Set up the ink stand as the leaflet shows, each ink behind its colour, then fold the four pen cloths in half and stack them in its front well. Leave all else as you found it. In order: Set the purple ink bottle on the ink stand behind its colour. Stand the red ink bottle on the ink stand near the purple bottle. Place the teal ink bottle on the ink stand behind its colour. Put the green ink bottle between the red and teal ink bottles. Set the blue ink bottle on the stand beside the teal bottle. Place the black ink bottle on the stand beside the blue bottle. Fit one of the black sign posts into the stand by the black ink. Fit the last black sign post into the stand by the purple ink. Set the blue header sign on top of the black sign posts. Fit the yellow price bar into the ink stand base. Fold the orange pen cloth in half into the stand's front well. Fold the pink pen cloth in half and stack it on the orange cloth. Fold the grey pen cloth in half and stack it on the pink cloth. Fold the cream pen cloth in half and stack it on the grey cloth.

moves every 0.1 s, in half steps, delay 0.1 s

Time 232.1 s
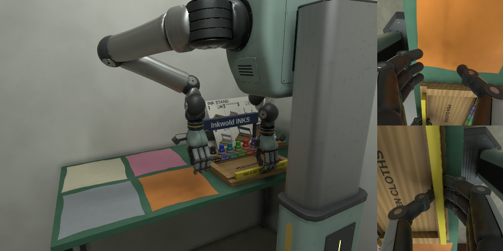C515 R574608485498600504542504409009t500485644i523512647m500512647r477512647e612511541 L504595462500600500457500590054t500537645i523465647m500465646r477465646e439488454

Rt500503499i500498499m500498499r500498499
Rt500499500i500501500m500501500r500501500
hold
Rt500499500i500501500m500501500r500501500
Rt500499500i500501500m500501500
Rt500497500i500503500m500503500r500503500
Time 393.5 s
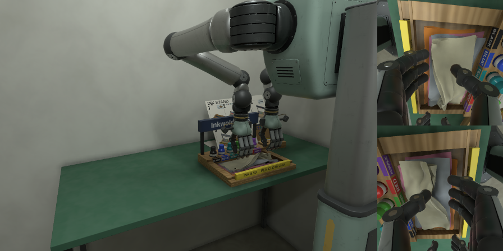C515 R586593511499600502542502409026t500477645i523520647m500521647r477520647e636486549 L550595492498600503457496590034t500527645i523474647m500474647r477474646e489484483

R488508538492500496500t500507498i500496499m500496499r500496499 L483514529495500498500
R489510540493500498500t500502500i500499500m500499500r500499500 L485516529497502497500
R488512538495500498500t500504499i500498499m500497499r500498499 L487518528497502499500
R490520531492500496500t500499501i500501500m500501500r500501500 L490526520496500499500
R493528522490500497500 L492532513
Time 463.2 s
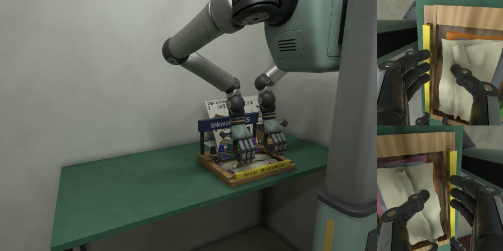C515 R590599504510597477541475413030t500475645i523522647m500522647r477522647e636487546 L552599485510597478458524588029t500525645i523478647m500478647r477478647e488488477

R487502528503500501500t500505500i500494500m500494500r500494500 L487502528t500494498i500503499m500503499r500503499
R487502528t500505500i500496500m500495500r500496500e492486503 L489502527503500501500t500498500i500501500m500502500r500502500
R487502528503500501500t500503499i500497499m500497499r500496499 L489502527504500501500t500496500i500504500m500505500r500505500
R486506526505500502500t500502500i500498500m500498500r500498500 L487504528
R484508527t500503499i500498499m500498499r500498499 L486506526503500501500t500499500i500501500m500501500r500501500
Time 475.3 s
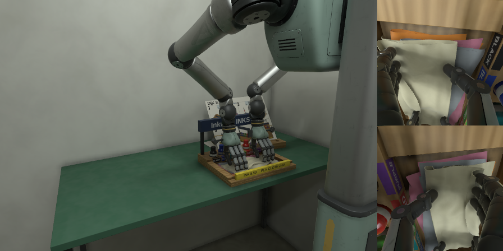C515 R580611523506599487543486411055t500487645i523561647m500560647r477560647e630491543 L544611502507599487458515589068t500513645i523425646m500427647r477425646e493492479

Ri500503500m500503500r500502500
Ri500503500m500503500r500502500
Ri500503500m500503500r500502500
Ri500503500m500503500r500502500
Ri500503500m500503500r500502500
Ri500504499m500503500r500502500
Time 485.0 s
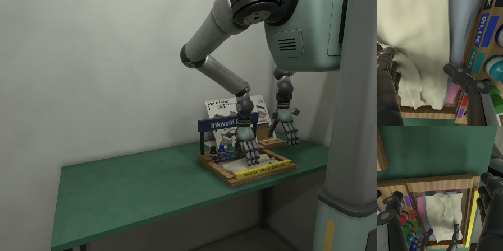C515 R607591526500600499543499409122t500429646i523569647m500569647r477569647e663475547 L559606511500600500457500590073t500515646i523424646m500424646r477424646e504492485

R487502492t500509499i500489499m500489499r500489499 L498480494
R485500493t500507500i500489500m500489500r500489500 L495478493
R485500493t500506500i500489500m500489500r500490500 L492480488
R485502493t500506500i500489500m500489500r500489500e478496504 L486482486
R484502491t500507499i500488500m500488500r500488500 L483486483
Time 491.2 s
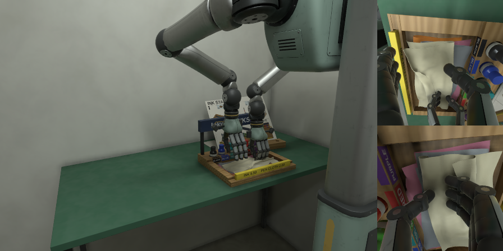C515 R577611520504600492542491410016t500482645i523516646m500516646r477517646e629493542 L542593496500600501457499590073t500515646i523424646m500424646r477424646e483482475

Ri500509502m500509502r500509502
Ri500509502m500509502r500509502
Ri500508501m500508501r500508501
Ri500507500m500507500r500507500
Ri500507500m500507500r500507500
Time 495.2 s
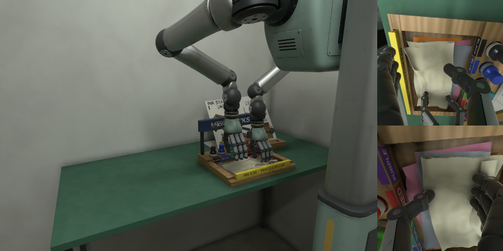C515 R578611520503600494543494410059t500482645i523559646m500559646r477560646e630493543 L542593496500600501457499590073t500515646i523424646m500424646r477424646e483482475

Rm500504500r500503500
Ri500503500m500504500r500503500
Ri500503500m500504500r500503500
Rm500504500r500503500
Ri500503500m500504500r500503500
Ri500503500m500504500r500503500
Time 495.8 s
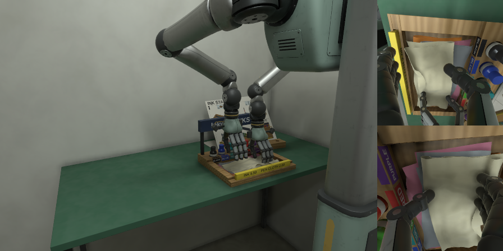C515 R578611520503600494543494410067t500482645i523564646m500567646r477567646e630493543 L542593496500600501457499590073t500515646i523424646m500424646r477424646e483482475

Rm500504499r500503499
Ri500503500m500504499r500503500
Ri500503500m500504499r500503500
hold
Ri500503500m500503500r500503500
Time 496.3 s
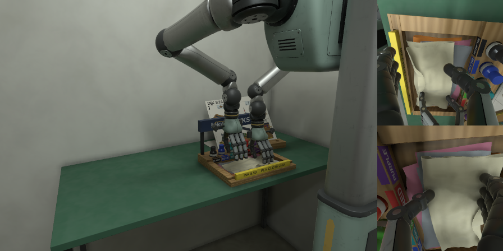C515 R578611520503600494543494410073t500482645i523569646m500573645r477571646e630493543 L542593496500600501457499590073t500515646i523424646m500424646r477424646e483482475

Ri500503499m500503499r500504499
Ri500503499m500503499r500504499
Ri500503500m500504499r500504499
Ri500502500r500504499
Ri500502500r500504499
Ri500503499m500503499r500504499
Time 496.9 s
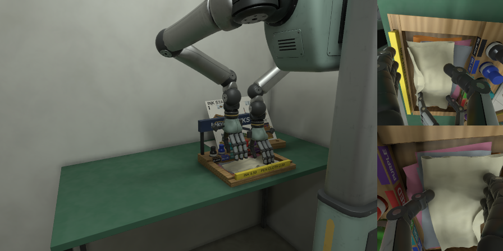C515 R578611520503600494543494410079t500482645i523574645m500578644r477577644e630493543 L542593496500600501457499590073t500515646i523424646m500424646r477424646e483482475

Rm500504498r500504498
Ri500503499r500504498
Ri500503500m500503499
hold
Ri500503500r500502500
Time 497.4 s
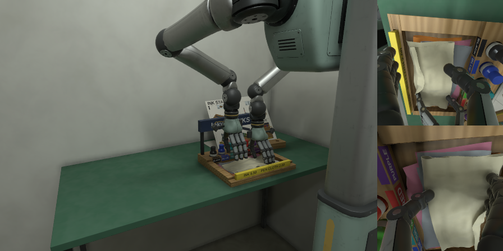C515 R578611520503600494543494410084t500482645i523578644m500583642r477583642e630493543 L542593496500600501457499590073t500515646i523424646m500424646r477424646e483482475

Ri500504499m500501500
Ri500505498
Ri500504498
Rr500500499
Rr500501499
Rr500500499
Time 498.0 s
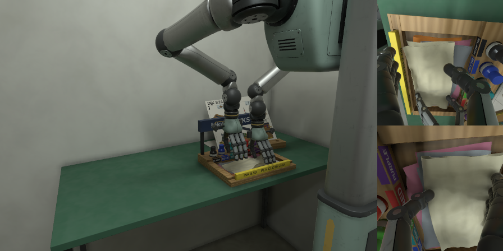C515 R578611520503600494543494410085t500482645i523584642m500585642r477585642e630493543 L542593496500600501457499590073t500515646i523424646m500424646r477424646e483482475

R501506497
Rr500499500
R501502497
R501498497
R501490497
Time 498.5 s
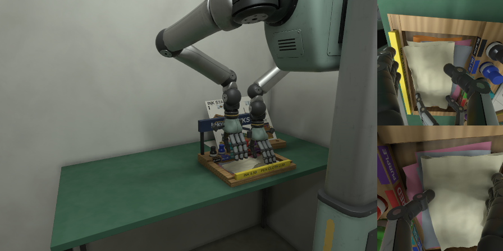C515 R578611520503600494543494410085t500482645i523584642m500585642r477584641e630493543 L542593496500600501457499590073t500515646i523424646m500424646r477424646e483482475

R501480497
R504474499 L501502497
R506468498
R508466497503500501500
R508478497
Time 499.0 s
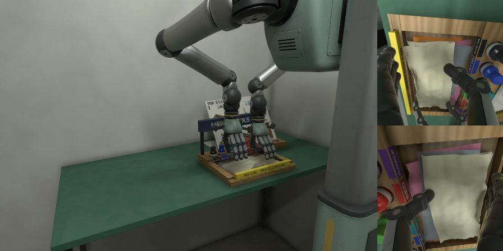C515 R578604520503600494543494410085t500482645i523584642m500585642r477584641e632489544 L542593495500600500457499590073t500515646i523424646m500424646r477424646e483482475

R506494498
hold
hold
R506498498t500482501i500479505m500479505r500479506 L505504502
R513492500503500501500t500467500i500466505m500465505r500466505 L509506507
R522488501t500465499i500472503m500472503r500472504 L514506514503500501500
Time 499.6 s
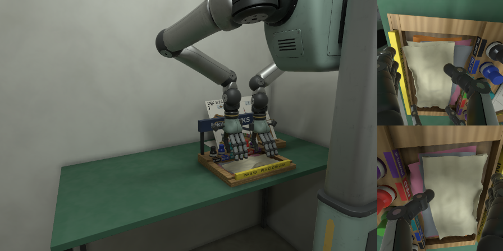C515 R579602520502600495543494410084t500480645i523581643m500581643r477581643e634487545 L542593496500600501457499590073t500515646i523424646m500424646r477424646e483482475

R530484500503500501500t500471499i500489500m500489500r500489500 L519508519
R534480500503500501500t500479499i500504500m500504500r500504500 L523512522503500501500
R537476502503500503500t500483499i500510500m500510500r500509500 L524512525503500501500
R539476501505500502500t500485499i500511500m500511500r500511500 L527512527504500501500
R539478501504500501500t500490500i500511500m500511500r500511500 L527512527505500502500
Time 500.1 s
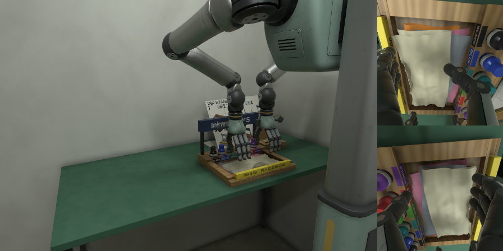C515 R587596521501600498543498410101t500441646i523559647m500559647r477559647e642483547 L547596502499600502457497590073t500515646i523424646m500424646r477424646e489484479

R540480500503500501500t500488500i500509500m500509500r500509500 L524514525
R540480500503500501500t500492500i500508500m500508500r500508500 L525514527503500501500
R540482500503500501500t500493500i500504500 L525514527504500501500
R542482498503500501500r500502500 L524516525
R535486498503500501500 L525520521503500501500
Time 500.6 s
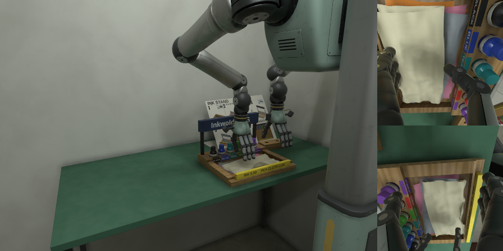C515 R598590522499600501543502410126t500426645i523574647m500574647r477574647e654478548 L554599510498600505457494590073t500515646i523424646m500424646r477424646e497488484

R527488499 L525524517
R521492499502500499500 L519524512
R514496497e509488501 L514520510
R506498498 L510516505
L507512502
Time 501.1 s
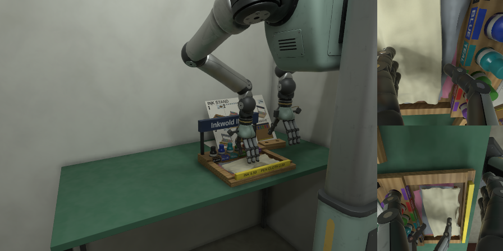C515 R606587522498600503543503410126t500424645i523574647m500575647r477574647e662475548 L560605515497600506457493590073t500515646i523424646m500424646r477424646e505492486

L505508496
L505504490
L505502485
L505502483
L505504485
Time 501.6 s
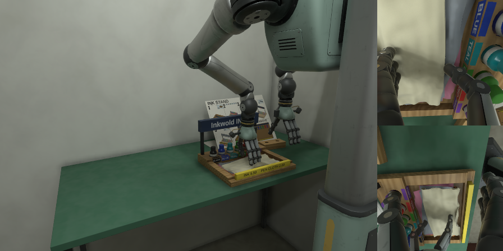C515 R606587522499600503543503410126t500424645i523574647m500575647r477574647e662475548 L561606514497600506457493590073t500515646i523424646m500424646r477424646e506493486

L505504485
L505504485
L506504487
L504502488
L504502488
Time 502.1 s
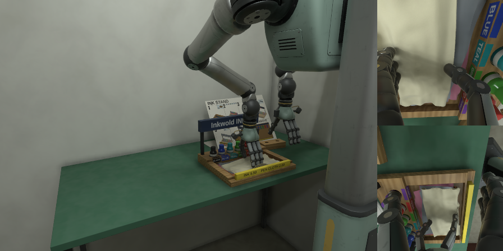C515 R606587522499600503543503410126t500424645i523574647m500575647r477574647e662475548 L563607510497600506457493590073t500515646i523424646m500424646r477424646e507494486

L503502490
hold
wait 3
L499502498
L499498498t500530499i500531501m500531501r500530501
L499492498t500534500i500529501m500528501r500528501e500488506
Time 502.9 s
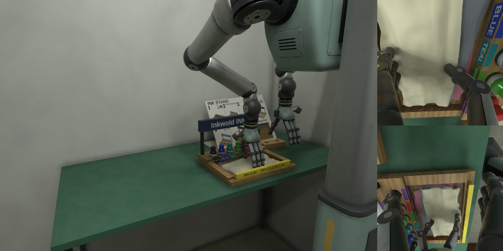C515 R606587522499600503543503410126t500424645i523574647m500575647r477574647e662475548 L564607509497600506457493590073t500515646i523424646m500424646r477424646e507495485

L499482498t500535499i500520499m500520500r500520500
L499472496t500525499i500500498m500500499r500501499
L494466494t500518498i500491499m500492499r500492499
L483464487t500515499i500489500m500489500r500489500
L475468479t500513499i500488500m500488500r500488500
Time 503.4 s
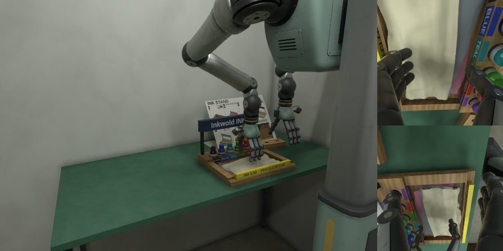C515 R606587522499600503543503410126t500424645i523574647m500575647r477574647e662475548 L563601508497600507458493590089t500554646i523447647m500447647r477447647e505491486

L470476477t500510500i500488500m500488500r500488500
L467482474497500499500t500512500i500489500m500489500r500489500
L464484470t500509501i500491500m500491500r500491500
L464484470i500494500m500494500r500494500
L464486470t500505500
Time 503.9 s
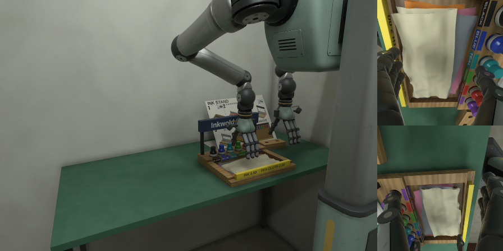C515 R606587522499600503543503410126t500424645i523574647m500575647r477574647e662475548 L555594502498600506457494590123t500570645i523429647m500429647r477429647e494486483

L464486470r500499500
L465484472497500499500
L465484472
L466484472e466480476
L466484470e468476477
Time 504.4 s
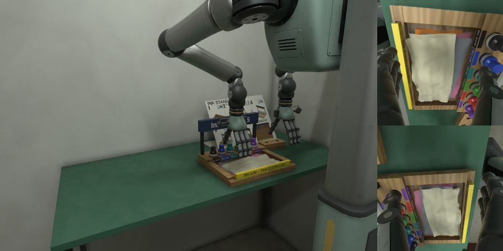C515 R606587522499600503543503410126t500424645i523574647m500575647r477574647e662475548 L545589495498600505457495590126t500575645i523426647m500426647r477426647e484482476

L465486472
L465486472498500501500
L465484472
L467486474
L473488478499500498500
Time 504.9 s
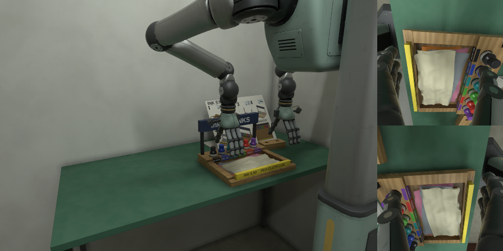C515 R606587522499600503543503410126t500424645i523574647m500575647r477574647e662475548 L535584487498600504457496590126t500575645i523426647m500426647r477426647e475476468

L479492482
L486496486
L493498492
hold
hold
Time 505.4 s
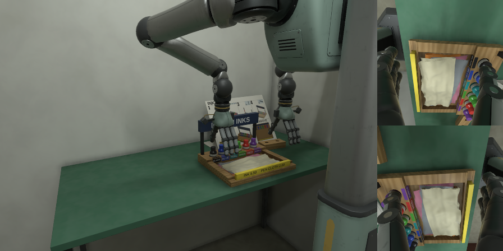C515 R606587522499600503543503410126t500424645i523574647m500575647r477574647e662475548 L530582483499600504457496590126t500575645i523426647m500426647r477426647e469474462

hold
R498496494 L502496495
R496490489 L502492493
R491482482 L503486490
R487476477 L505480490
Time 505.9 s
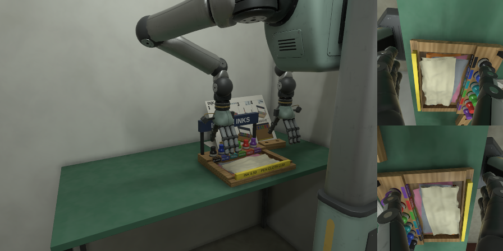C515 R605585520499600503543503410126t500424645i523574647m500574647r477574647e661475548 L530581482499600504457496590126t500575645i523426647m500426647r477426647e469473461

R486470473 L506476487498500501500
R485466469 L507474485
R485464469 L507472485
R485464469 L508470487
R485464469 L507472485
